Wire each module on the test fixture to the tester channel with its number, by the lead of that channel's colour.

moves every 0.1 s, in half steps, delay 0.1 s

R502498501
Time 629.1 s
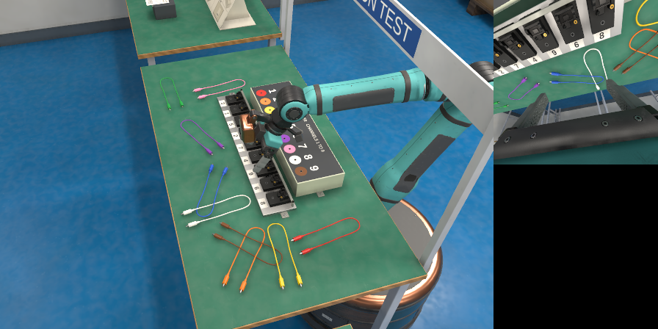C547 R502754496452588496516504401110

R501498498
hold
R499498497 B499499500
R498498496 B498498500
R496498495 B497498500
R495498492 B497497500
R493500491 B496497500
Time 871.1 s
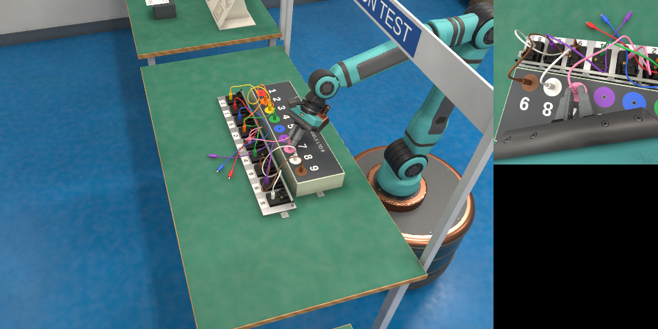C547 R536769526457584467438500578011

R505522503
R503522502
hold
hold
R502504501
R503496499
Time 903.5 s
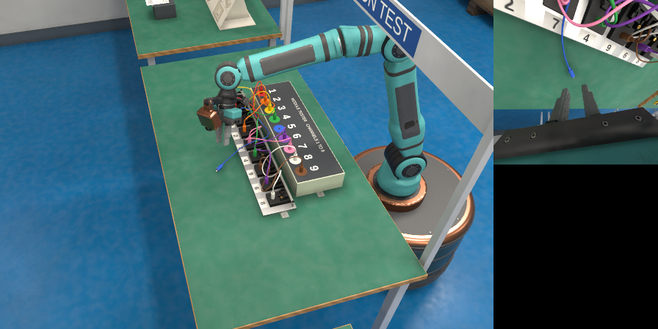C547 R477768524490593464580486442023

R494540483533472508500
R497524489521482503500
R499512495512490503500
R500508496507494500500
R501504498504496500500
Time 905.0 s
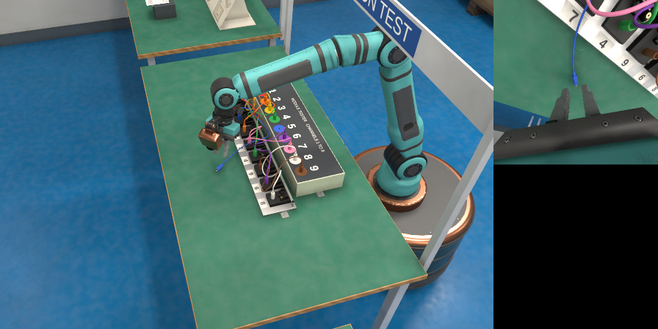C547 R475776520491598481590500456023

R500510496470502515500
R499516495461502519500
R499522495456502523500
R498528496455502522500
R496536495456502523500
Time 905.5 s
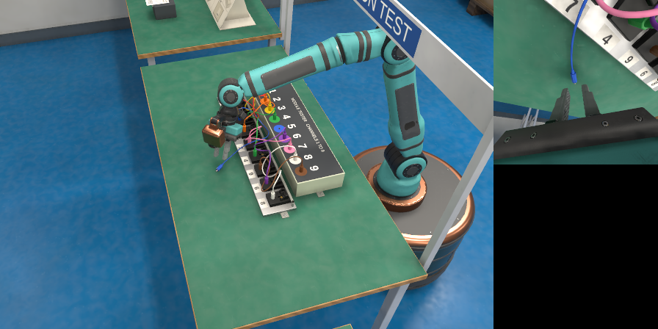C547 R475779519482591462590500456023

R498542496463502520500
R498544499470502515500
R500538500481502509500
R500528500
R501516498495500504500
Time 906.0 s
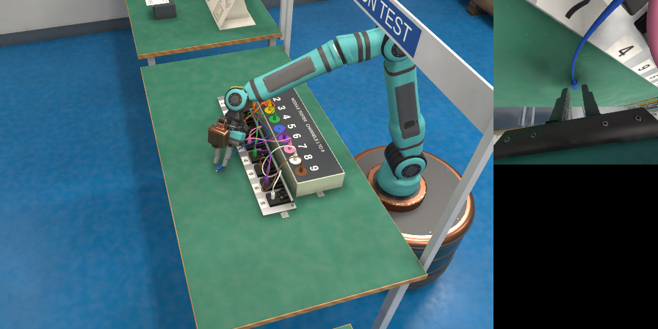C547 R474788519471576442589499455023

R503506499499500502476
hold
R503498499500500500500
hold
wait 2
R502482501
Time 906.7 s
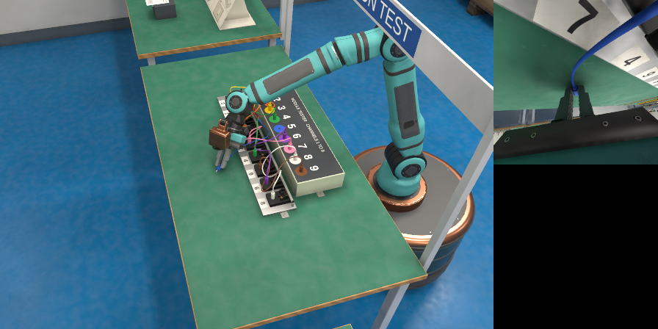C547 R474790519470574440589500454011

R502462501501498503500
R505424508506494510500
R511392513511488521500
R519368523520480533500
R526360531527474544500
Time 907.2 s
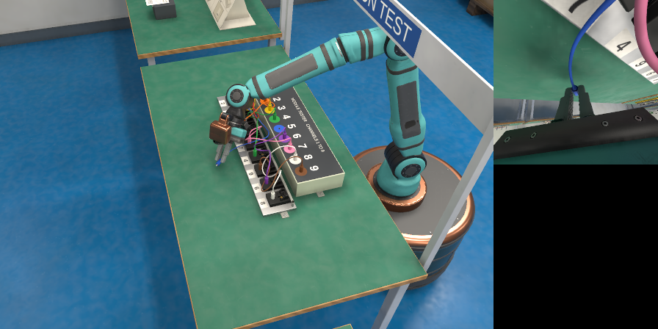C547 R475781519468574441590505457011

R534366537533468550500
R545378538538466550500
R554392539542466551500
R564404538545466550500
R573414538546464548500
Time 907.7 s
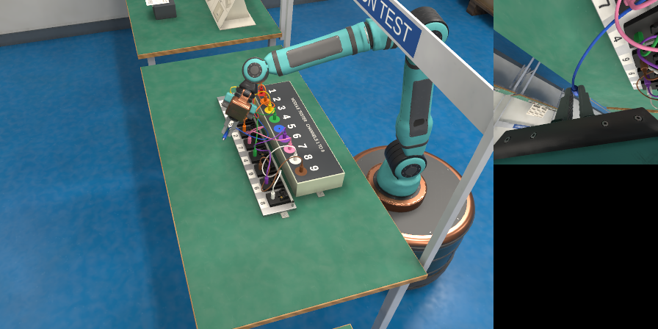C547 R481755526456574450589541482011

R577422539548464545500
R582430539550464541500
R584440538553464536500
R584454538555462533500
R583468540558462527500
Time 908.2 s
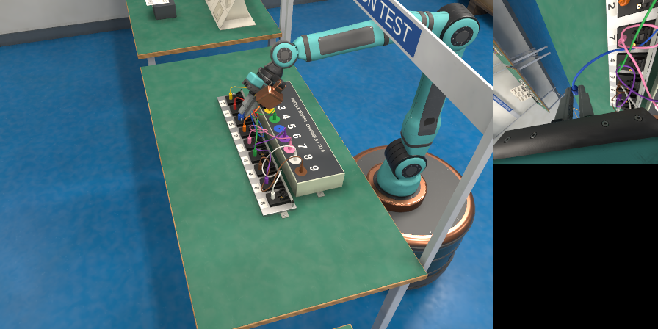C547 R496740534443573462572566521011

R582482539559462521500
R582494539560462517500
R580510538561460511500
R580524538563460507500
R578540537563460503500
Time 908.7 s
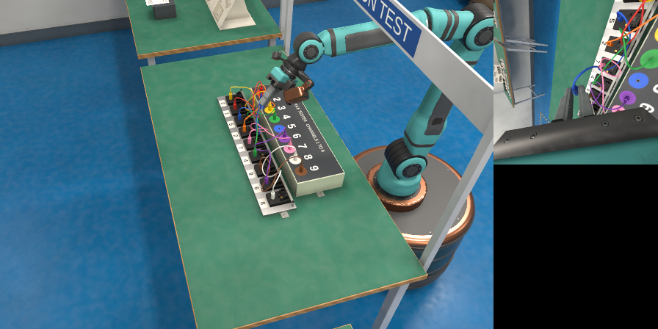C547 R513737541440577477550558564011

R576556536563460500500
R573572534560460496500
R569586532560460493500
R563590528553464492500
R552588522545468492500
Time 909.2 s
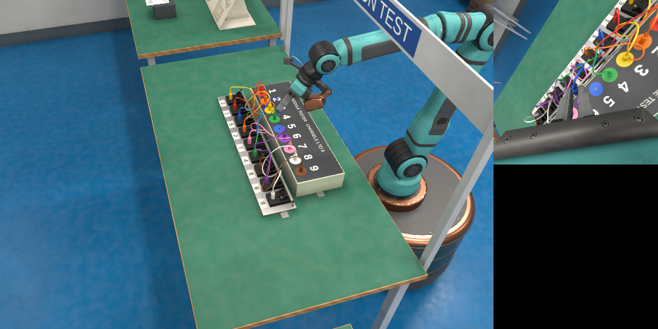C547 R527749548444582495526524593011

R537568515532476493500
R524546510521484496500
R516526505
R511514502505496499500
R506506501
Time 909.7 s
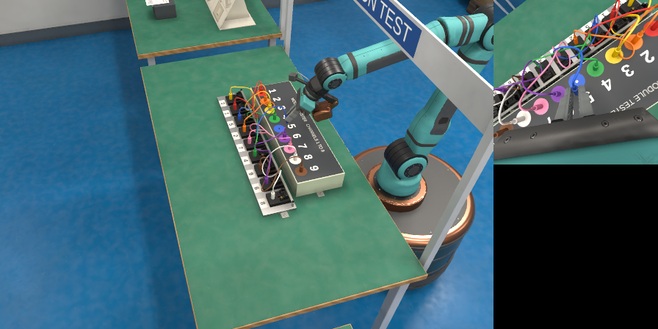C547 R534762551447585505511502599011

hold
hold
hold
hold
R479500504
R457502505502500501500
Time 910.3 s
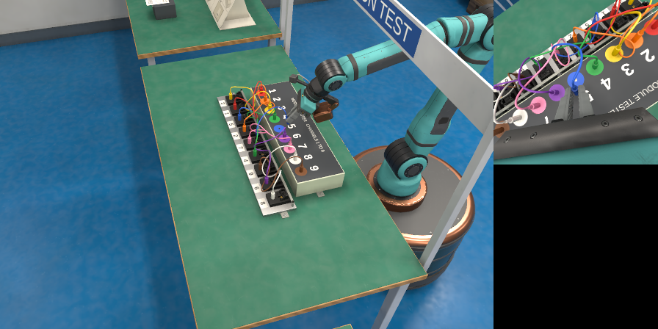C547 R535763552447585505510500599011

R448508506
R455510506
R473514503
R489514503500500500500
R497514501
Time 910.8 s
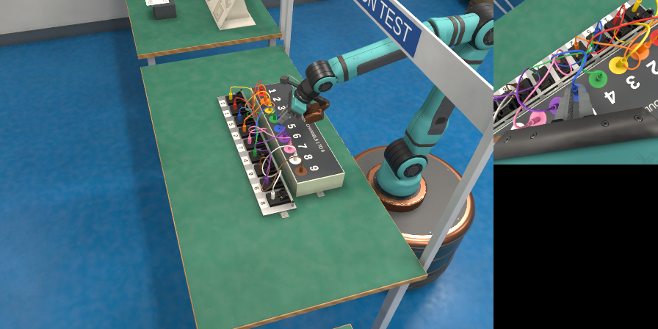C547 R527765552447585506510500599011

R500512500
R502512501
R503512499
R510510499
R517508499
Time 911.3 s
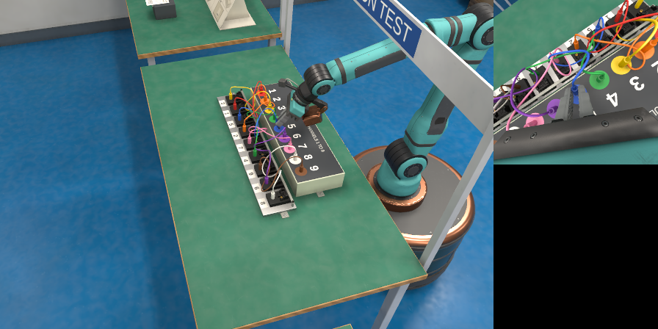C547 R526768553447585506510500599011

R520508498
R517512499
R510518499
R504522500
R504522500
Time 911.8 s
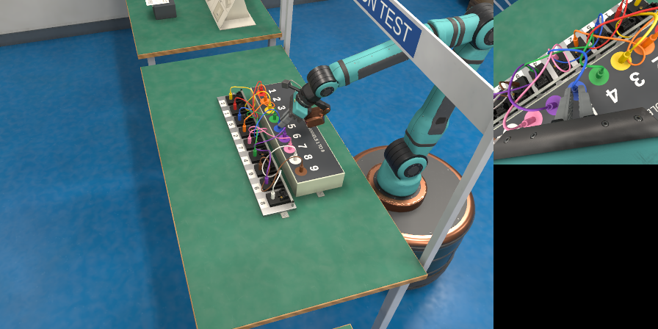C547 R528769552446584506510500599011

hold
hold
hold
R502504501
R502496501
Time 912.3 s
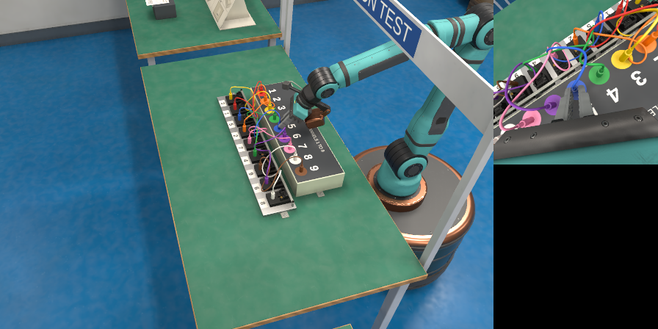C547 R529770552446584506510500599011

R502494501
hold
hold
hold
R502498501
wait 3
R502498501500500500512
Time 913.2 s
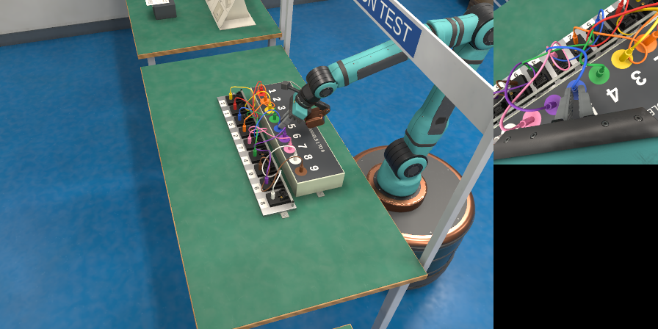C547 R529770552448585505510500599011

hold
hold
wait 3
R507486500
R517472499
R532446498
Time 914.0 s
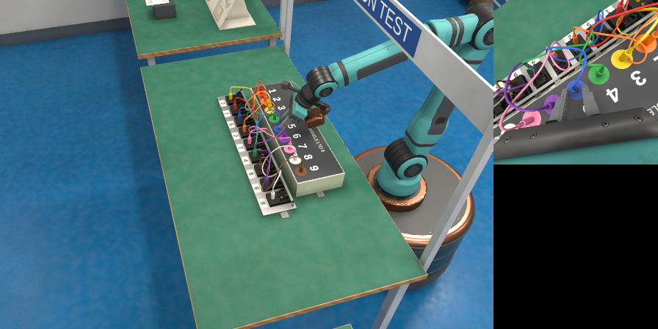C547 R529770552448585505510500599023

R547424495
R560402493
R570388492
R571384493
R571386493
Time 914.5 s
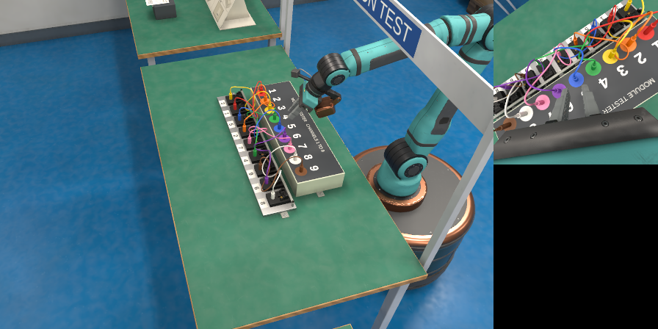C547 R536758552447585505510500599023

R561400495
R551416496
R539440497
R527458497
hold
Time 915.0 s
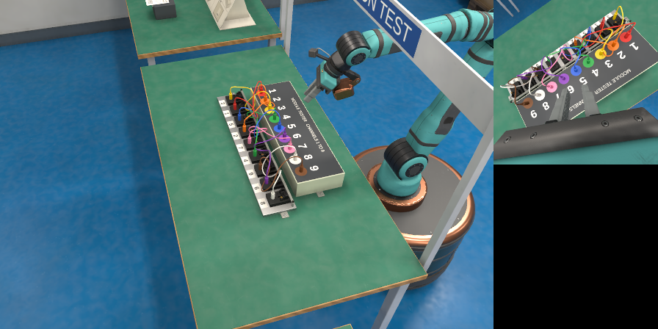C547 R549737550448585505510500599023

R507488500
R504494500
hold
hold
hold
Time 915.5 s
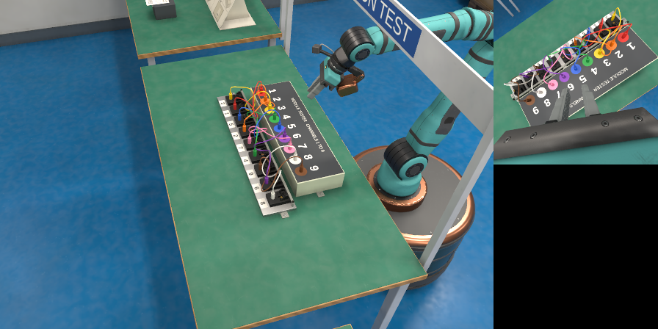C547 R551734550448585505510500599023

hold
hold
hold
hold
hold
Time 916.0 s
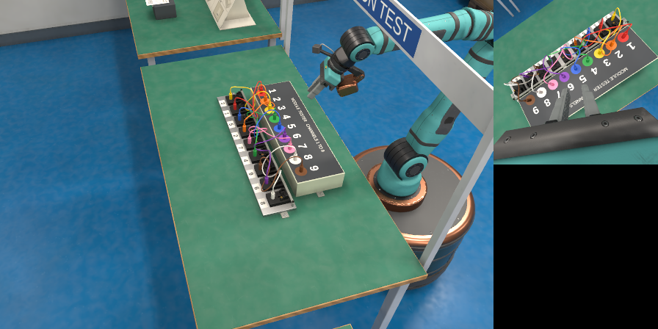C547 R551734550448585505510500599023

hold
hold
hold
hold
hold
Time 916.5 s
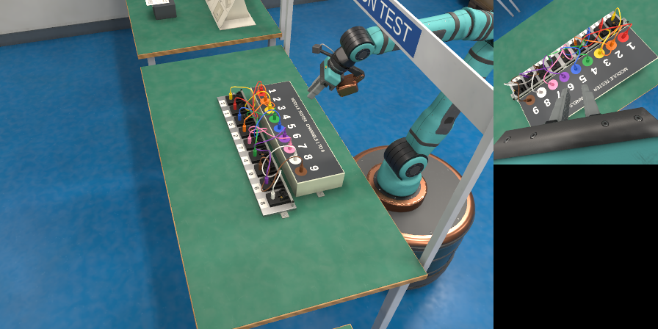C547 R551734550448585505510500599023

done
